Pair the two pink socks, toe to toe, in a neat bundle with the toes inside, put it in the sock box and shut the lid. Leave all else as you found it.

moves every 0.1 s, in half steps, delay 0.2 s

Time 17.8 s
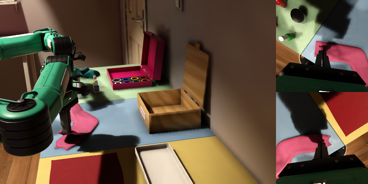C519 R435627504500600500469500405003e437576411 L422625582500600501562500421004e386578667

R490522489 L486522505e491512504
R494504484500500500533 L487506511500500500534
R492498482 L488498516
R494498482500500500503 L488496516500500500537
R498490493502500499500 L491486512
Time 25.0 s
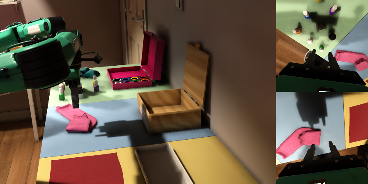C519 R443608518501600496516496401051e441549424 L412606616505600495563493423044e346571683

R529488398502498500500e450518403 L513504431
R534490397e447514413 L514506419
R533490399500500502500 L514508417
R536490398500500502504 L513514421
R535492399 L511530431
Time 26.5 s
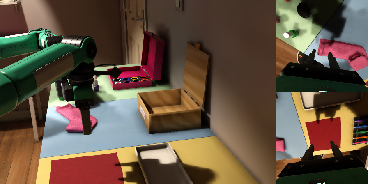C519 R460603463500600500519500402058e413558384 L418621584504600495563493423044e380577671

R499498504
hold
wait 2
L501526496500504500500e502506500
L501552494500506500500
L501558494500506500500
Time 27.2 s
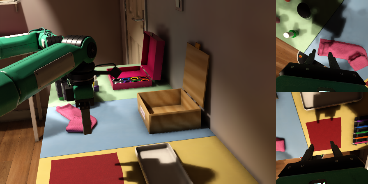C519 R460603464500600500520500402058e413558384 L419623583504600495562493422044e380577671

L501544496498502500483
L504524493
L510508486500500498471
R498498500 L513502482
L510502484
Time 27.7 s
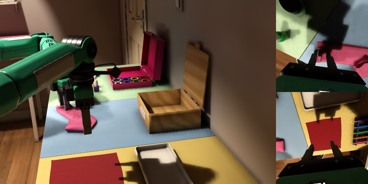C519 R460603464500600500519500402058e413558384 L420633582504600494560493421017e382582669

L505502489
hold
hold
L498502500500500500493
L498502500500500502493
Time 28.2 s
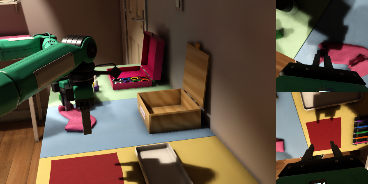C519 R460603464500600500519500402058e413558384 L422633579505600495560493421013e384582667

L498502500500500502493
L498504501
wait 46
L500500500
L506482493502500500500
L513460482505500503500
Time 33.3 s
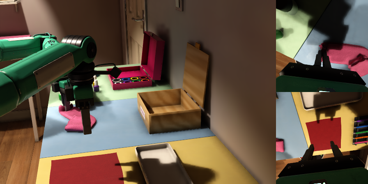C519 R460603464500600500519500402058e413558384 L422632578504600494560493421006e385582667

L519440474505500503500
L522432470505500503500
L519438474505500503500
L515450479505500503500
L507472487
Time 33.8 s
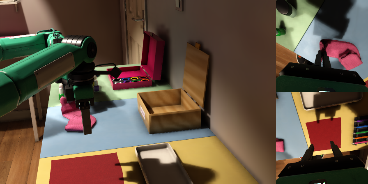C519 R461603464500600500519500402058e413558384 L427619572501600499560498420006e396575660

L501490496
hold
hold
hold
hold
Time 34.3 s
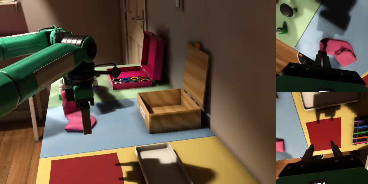C519 R461603464500600500519500402058e413558384 L428615571500600500561500420006e398573657

L498500501
hold
L498500501
Le500494500
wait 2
L510492484505506503500
L525482467513512507500
L535476451516518510500e565464427
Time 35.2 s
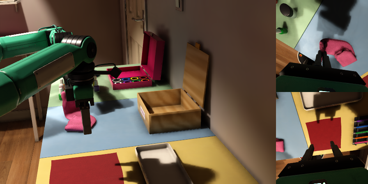C519 R460603464500600500519500402058e413558384 L428615571500600501560500420006e400572656

L538476446518522511500e564440415
L532482444520524511490e557424409
L525492442520524509500e548420407
L516504444521522507500e542438403
L511514445521522507500e537450402
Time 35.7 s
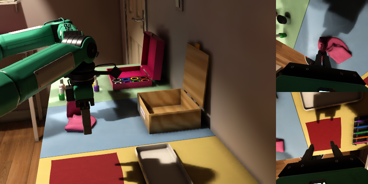C519 R461603464500600500519500402058e413558384 L438611557491598518543520412005e416556633

L509520445521522507500e533462399
L507526446521520507500e528468396
L505536454519516507500e521480404
L503546464517514504500e519500414
L503548470516510504500
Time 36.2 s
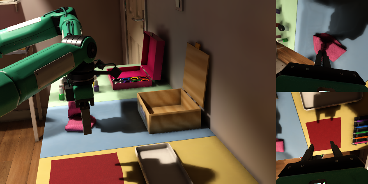C519 R461603463500600500519500402058e413558384 L441617540490591540523542412005e424545605

L502544476512508503517
L499524485
L497508495502502499500
hold
L499498498
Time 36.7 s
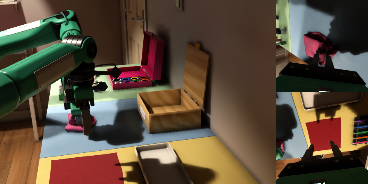C519 R461603464500600500519500402058e413557384 L442626535490586549517550415022e427549593

L503498478
L506498458
L509498447
L509494449498500500507
L503480472486500499500
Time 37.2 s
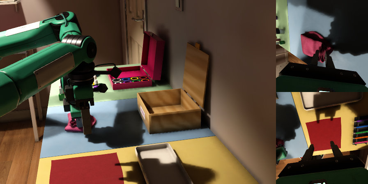C519 R461603463500600500519500402058e413558384 L443626529491586549517550415022e427551586

L498464500474500496507
L496456524468504494500e489472580
L494458532468508494503e485480593
L495470536472514497500e484492591
L495488538475522500503
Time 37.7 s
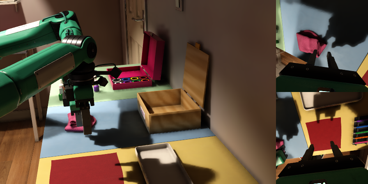C519 R461603464500600500520500402058e413557384 L444619526494594533516533407039e425547599

L497494538477526501500
L496496540479528501500
L496496540479528501500
L495496538480526499504
L496496532484522500500
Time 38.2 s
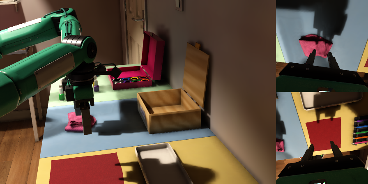C519 R461603463500600500519500402058e413558384 L443616536499599512494512401042e420550621

L496496526487524501500
L497498514493554502500
L497498503498588501500e501516504
L500500502500604500500
L500498502500606500500
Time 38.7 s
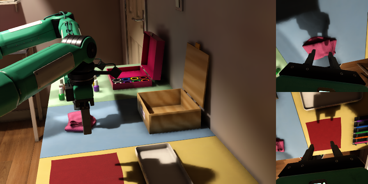C519 R461603464500600500519500402058e413558384 L443615542500600500449500414046e417555631

L498498501500608500500e502512499
L498498501500600500500
L498498501500562500500
L498498501500522500500
hold
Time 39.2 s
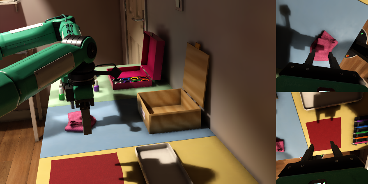C519 R461603463500600500519500402058e413558384 L443615542500600500402500480046e417558631

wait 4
L498498501
hold
hold
L491524504
L486548505
L486556505
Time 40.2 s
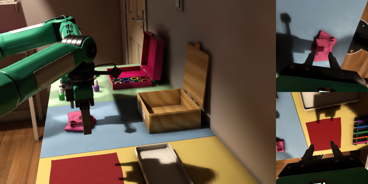C519 R461603463500600500519500402058e413558384 L442617542500600500401500484046e417559631

L491552504
L493546502e502520499
L496538501500500498497
L498522501500500498508
hold
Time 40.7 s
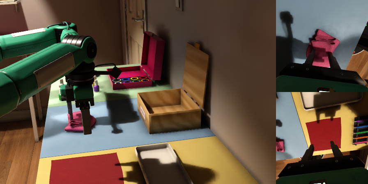C519 R461603464500600500519500402058e413557384 L441631543500600500401500484043e418565632

L498506501500500502490
L498508501500500502490
L498508501500500500490
L498506501500500500490
L498506501500502500490
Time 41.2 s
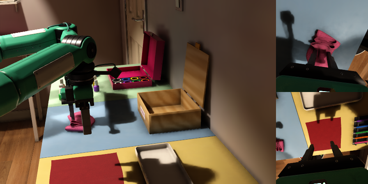C519 R460603463500600500519500402058e413558384 L441631543500600500401500484025e418566632

L497508503500502500490
L497508503500500502491
L497508503500500502491
L498508501500500500494
L498508501502500500494
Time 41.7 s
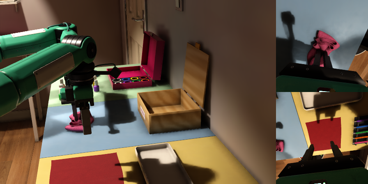C519 R460603463500600500519500402058e413558384 L441631543500600500401500484011e417566632

L498504501502500500495
L497486503500500500495
L499464504500500500495
L503442503
L512430501
